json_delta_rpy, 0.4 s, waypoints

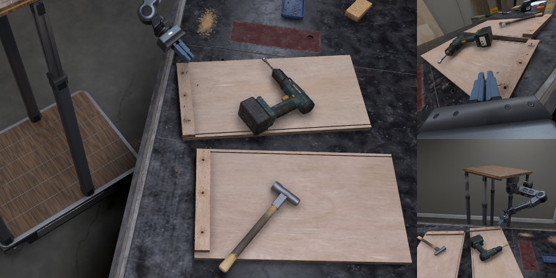R 525 -419 87, 17 -92 -34, -98 -17 -4, 7. Camera -333 -1556 1728, 36 41 -84, 80 -60 4

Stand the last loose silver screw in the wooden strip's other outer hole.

{"arm": {"position": {"x": -4.6, "y": -3.2, "z": -0.2}, "grip": 0.05}}
